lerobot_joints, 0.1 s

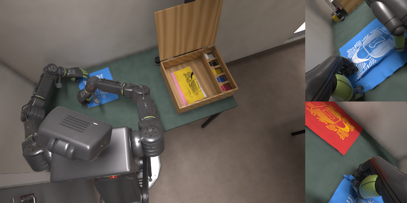R joints 57 -2 -83 66 82 -55 -46, 396 172 14, 1 0 -100, -24 97 0, 0, tips 18 48 120, 22 59 125, 5 38 120, -12 48 122, -28 49 109. L joints 51 31 -52 53 92 -69 -75, 559 216 14, 0 -2 -100, -21 98 -2, 39, tips 15 -29 123, 21 -84 125, 4 -83 125, -12 -84 122, -27 -87 109. Torso joints 469. Base. Camera -58 -232 1194, 32 -1 -95, -12 -99 -3
{"right_j1.pos": 56.6, "right_j2.pos": -1.9, "right_j3.pos": -82.9, "right_j4.pos": 66.0, "right_j5.pos": 81.5, "right_j6.pos": -54.7, "right_j7.pos": -46.1, "right_grip.pos": 0, "right_thumb_x.pos": 17.8, "right_thumb_y.pos": 48.0, "right_thumb_z.pos": 119.8, "right_index_x.pos": 21.5, "right_index_y.pos": 59.3, "right_index_z.pos": 124.7, "right_middle_x.pos": 5.0, "right_middle_y.pos": 38.1, "right_middle_z.pos": 120.2, "right_ring_x.pos": -12.2, "right_ring_y.pos": 47.6, "right_ring_z.pos": 121.8, "right_little_x.pos": -27.9, "right_little_y.pos": 49.3, "right_little_z.pos": 108.9, "left_j1.pos": 51.3, "left_j2.pos": 31.4, "left_j3.pos": -51.7, "left_j4.pos": 52.7, "left_j5.pos": 92.2, "left_j6.pos": -68.6, "left_j7.pos": -74.9, "left_grip.pos": 41, "left_thumb_x.pos": 15.0, "left_thumb_y.pos": -29.0, "left_thumb_z.pos": 123.0, "left_index_x.pos": 20.9, "left_index_y.pos": -83.8, "left_index_z.pos": 125.3, "left_middle_x.pos": 3.9, "left_middle_y.pos": -83.1, "left_middle_z.pos": 124.8, "left_ring_x.pos": -12.1, "left_ring_y.pos": -84.3, "left_ring_z.pos": 122.0, "left_little_x.pos": -27.3, "left_little_y.pos": -86.5, "left_little_z.pos": 109.0, "t1.pos": 469.0, "forward.pos": 0.0, "left.pos": 0.0, "turn_left.pos": 0.0}

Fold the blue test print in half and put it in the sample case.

{"right_j1.pos": 56.6, "right_j2.pos": -1.9, "right_j3.pos": -82.9, "right_j4.pos": 65.9, "right_j5.pos": 81.5, "right_j6.pos": -54.7, "right_j7.pos": -46.2, "right_grip.pos": 0, "right_thumb_x.pos": 19.3, "right_thumb_y.pos": 67.6, "right_thumb_z.pos": 108.7, "right_index_x.pos": 20.1, "right_index_y.pos": 42.0, "right_index_z.pos": 117.6, "right_middle_x.pos": 5.2, "right_middle_y.pos": 38.3, "right_middle_z.pos": 120.3, "right_ring_x.pos": -12.2, "right_ring_y.pos": 47.9, "right_ring_z.pos": 121.8, "right_little_x.pos": -27.8, "right_little_y.pos": 49.3, "right_little_z.pos": 108.9, "left_j1.pos": 51.2, "left_j2.pos": 31.2, "left_j3.pos": -51.9, "left_j4.pos": 52.3, "left_j5.pos": 92.1, "left_j6.pos": -68.5, "left_j7.pos": -75.1, "left_grip.pos": 35, "left_thumb_x.pos": 14.0, "left_thumb_y.pos": -27.4, "left_thumb_z.pos": 124.5, "left_index_x.pos": 22.4, "left_index_y.pos": -75.3, "left_index_z.pos": 126.8, "left_middle_x.pos": 3.4, "left_middle_y.pos": -75.6, "left_middle_z.pos": 127.3, "left_ring_x.pos": -13.6, "left_ring_y.pos": -74.2, "left_ring_z.pos": 122.5, "left_little_x.pos": -29.3, "left_little_y.pos": -73.3, "left_little_z.pos": 111.0, "t1.pos": 468.9, "forward.pos": 0.0, "left.pos": 0.0, "turn_left.pos": 0.0}
